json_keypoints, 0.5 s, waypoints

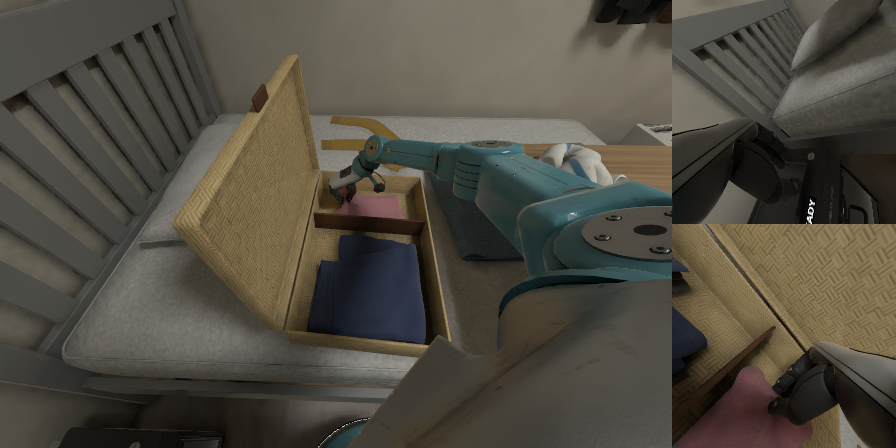R 641 -455 66, 7 -13 -99, 73 68 -4, 3, tips 13 30 125, 21 47 125, 4 49 127. L 362 296 62, 18 -1 -98, -98 0 -18, 25, tips 15 -27 124, 21 -67 125, 4 -66 125. Base. Head -42 50. Camera 223 -51 635, 48 -43 -77, -67 -74 0
{"right": {"points": [633.1, -439.5, 184.5, 632.6, -462.6, 66.1, 649.5, -447.0, 65.3], "thumb": [13.2, 30.1, 124.7], "index": [21.5, 47.4, 124.7], "middle": [4.0, 48.7, 126.8]}, "left": {"points": [340.1, 297.2, 179.8, 339.5, 296.5, 57.7, 383.7, 296.5, 65.8], "thumb": [15.0, -26.9, 124.1], "index": [21.0, -67.2, 125.0], "middle": [4.5, -66.5, 125.2]}, "base": [0.0, 0.0, 0.000], "head": [-0.732, 0.872]}

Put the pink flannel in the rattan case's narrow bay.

{"right": {"points": [636.8, -442.9, 178.2, 636.5, -462.5, 59.4, 651.2, -449.0, 58.8], "thumb": [20.1, 71.4, 105.8], "index": [17.7, 23.2, 110.8], "middle": [5.3, 34.2, 117.8]}, "left": {"points": [340.1, 297.2, 179.8, 339.4, 296.5, 57.7, 383.8, 296.5, 65.8], "thumb": [15.1, -26.2, 124.0], "index": [21.8, -67.3, 125.0], "middle": [4.5, -66.4, 125.2]}, "base": [0.1, 0.0, 0.000]}
